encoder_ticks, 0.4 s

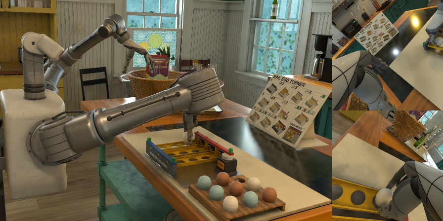R joints 107 49 -94 106 108 -38 4, 627 24 89, 0 0 -100, 33 95 0, 23, tips 14 24 134, 16 76 135, 7 49 67, -11 47 60. L joints 69 88 -22 117 100 -90 32, 543 361 296, 0 0 -100, -94 34 0, 104, tips 9 10 133, 25 -112 135, 6 -113 135, -11 -113 131. Torso joints 570. Base. Camera -71 -1136 561, 44 86 -27, 89 -45 4
3265,2601,983,3251,3272,1620,2092,23,14,24,134,16,76,135,7,49,67,-11,47,60,2827,3052,1799,3377,3185,1021,2407,104,9,10,133,25,-112,135,6,-113,135,-11,-113,131,570,0,0,2048

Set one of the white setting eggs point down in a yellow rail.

3261,2595,957,3259,3253,1649,2103,9,14,23,134,16,75,135,7,48,68,-11,46,60,2825,3053,1800,3378,3185,1023,2407,104,9,10,133,25,-112,135,6,-113,135,-11,-113,131,571,0,0,2048
